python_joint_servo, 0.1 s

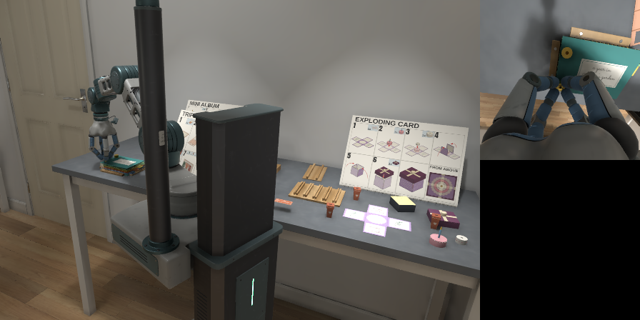R joints 12 -9 43 72 -1 65 -166, 701 -57 60, 0 1 -100, -96 28 0, 13, tips 0 -15 157, 16 0 157, 0 16 157, -15 0 157. Torso joints 582. Base. Camera -690 555 557, 65 -68 -33, -72 -70 3
arm.servo_j([0.214, -0.163, 0.750, 1.263, -0.013, 1.127, -2.895])
arm.gripper.move(0.013)
arm.move_thumb(0.000, -0.015, 0.157)
arm.move_index(0.016, 0.000, 0.157)
arm.move_middle(0.000, 0.016, 0.157)
arm.move_ring(-0.015, 0.000, 0.157)
torso.move(0.582)
base.move(0.000, 0.000, 0.000)

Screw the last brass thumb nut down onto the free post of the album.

arm.servo_j([0.214, -0.164, 0.753, 1.265, -0.013, 1.122, -2.895])
arm.gripper.move(0.000)
arm.move_thumb(0.000, -0.012, 0.155)
arm.move_index(0.009, 0.000, 0.153)
arm.move_middle(0.002, 0.009, 0.154)
arm.move_ring(-0.006, 0.000, 0.153)
